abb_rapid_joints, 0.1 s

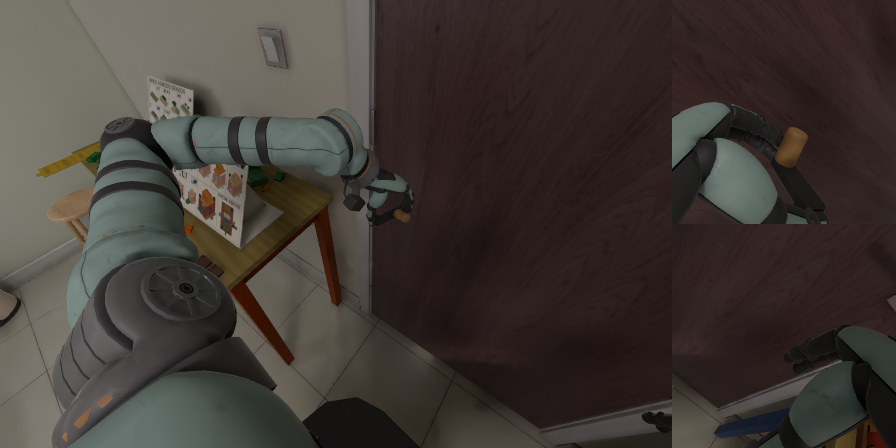R joints 14 -7 -3 144 60 -160 69, 364 -189 905, -8 0 -100, 100 0 -8, 81, tips 13 -10 103, 18 89 104, 3 90 105. L joints 50 90 -38 132 92 -68 55, 432 251 997, 0 0 -100, -90 44 0, 55, tips 13 -5 104, 18 -73 106, 4 -72 105. Torso joints 238. Base. Head 43 41. Camera 122 58 1363, 46 51 -73, 68 -73 -9
T_ROB_R: MoveAbsJ [13.8,-6.7,-3.3,143.9,59.6,-160.1,68.9], vmax, fine, tool0;
T_ROB_R: g_MoveTo 80.6;
T_ROB_R: Set_thumb [12.6,-10.3,103.3];
T_ROB_R: Set_index [17.8,89.0,104.3];
T_ROB_R: Set_middle [3.4,89.6,105.3];
T_ROB_L: MoveAbsJ [49.5,90.2,-37.6,132.2,92.0,-67.6,54.8], vmax, fine, tool0;
T_ROB_L: g_MoveTo 55.1;
T_ROB_L: Set_thumb [12.8,-4.7,104.4];
T_ROB_L: Set_index [18.1,-73.1,105.5];
T_ROB_L: Set_middle [3.6,-71.8,105.1];
Set_torso [238.1];
Set_base [0.0,0.0,0.0];
Set_head [43.1,41.3];

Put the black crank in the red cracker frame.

T_ROB_R: MoveAbsJ [13.6,-7.1,-3.9,144.3,59.2,-160.6,69.1], vmax, fine, tool0;
T_ROB_L: MoveAbsJ [48.8,91.1,-37.2,132.6,92.0,-66.6,54.3], vmax, fine, tool0;
T_ROB_L: g_MoveTo 40.3;
T_ROB_L: Set_thumb [14.2,-17.5,104.1];
T_ROB_L: Set_index [17.1,-66.1,105.5];
T_ROB_L: Set_middle [3.6,-66.9,105.1];
Set_base [-7.6,11.9,-0.1];
